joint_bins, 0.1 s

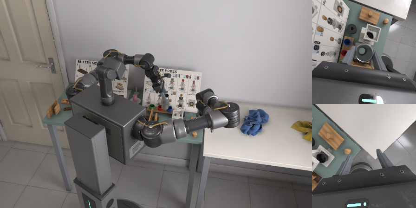R joints 106 48 -112 114 -72 -12 -16, 540 -343 153, 30 -6 -95, -17 -99 1, 72. L joints 97 15 -88 92 -69 -1 -74, 582 0 220, 21 -38 -90, -88 -47 0, 49. Torso joints 789. Base. Camera -741 -832 1368, 65 45 -61, 57 -82 1

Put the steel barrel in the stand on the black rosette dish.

128 128 128 128 128 128 128 167 129 118 127 117 129 132 120 91 128 128 128 128
